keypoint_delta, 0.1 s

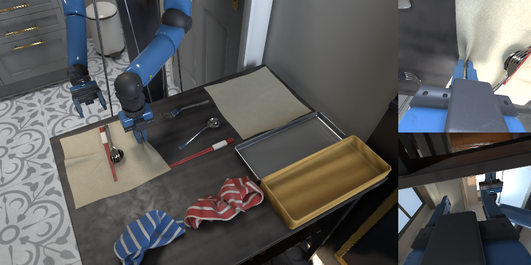R -374 749 755, 46 0 -89, 89 0 46, 70. L -196 777 648, 1 100 0, -89 0 -46, 10. Base. Camera 790, 0 76 65, 100 1 0

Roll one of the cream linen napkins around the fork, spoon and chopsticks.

R500500500 L501503501502500502494501498 B500500500
